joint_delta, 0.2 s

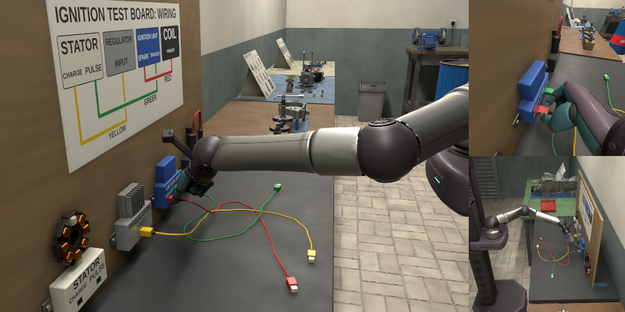R joints -49 96 -80 68 52 43 104, 739 34 74, 56 -2 -83, -2 -100 1, 2, tips 14 36 123, 16 62 125, 7 45 63, -10 43 56, -22 42 51. Torso joints 703. Base. Camera 384 953 515, 21 -92 -32, -98 -22 0

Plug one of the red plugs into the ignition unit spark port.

R499499503504501496495498t504530485i506469485m500500500r500499500l500500500 B500500500
